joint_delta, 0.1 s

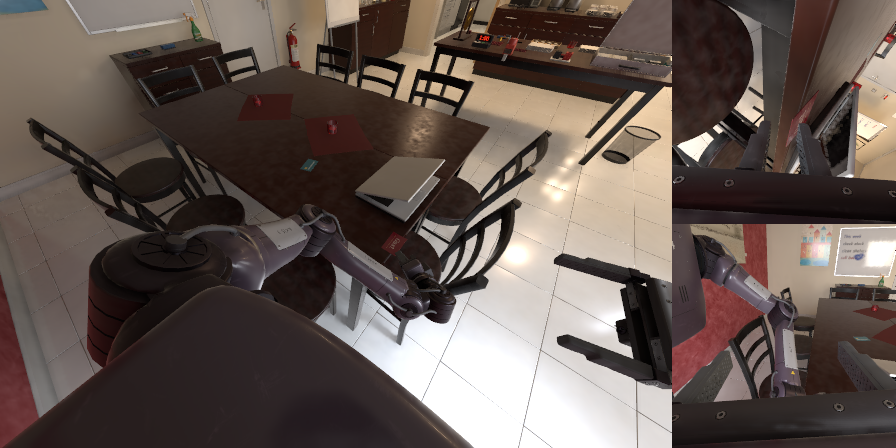R joints 37 67 -31 111 -52 61 -137, 405 -123 337, -23 97 -7, 97 23 10, 110. L joints 53 15 -106 78 31 -107 34, 534 126 4, 57 68 -46, -2 57 82, 27. Torso joints 691. Camera 114 47 636, 49 41 -77, 64 -77 0

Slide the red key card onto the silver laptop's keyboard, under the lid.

L500507503501500506497500
